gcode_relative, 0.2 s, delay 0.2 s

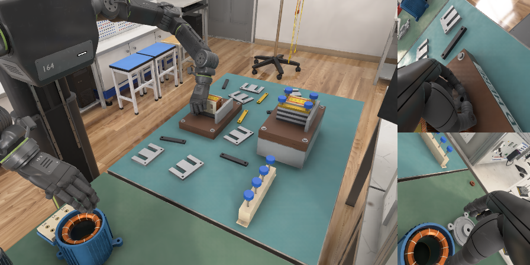R 451 -289 184, 0 0 -100, 93 37 0, 81, tips 13 -10 103, 18 89 104, 3 90 105, -11 90 102, -24 88 86. L 374 314 31, 7 11 -99, -8 99 10, 5, tips 14 -27 90, 15 -51 92, 5 -38 53, -8 -35 47, -18 -35 42. Base. Camera 886 -479 617, -44 68 -58, 85 52 -3

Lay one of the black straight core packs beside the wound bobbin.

T2 G91 G1 X-1.4 Y-0.9 Z-0.5 A0.0 B0.0 C0.0 S0.0
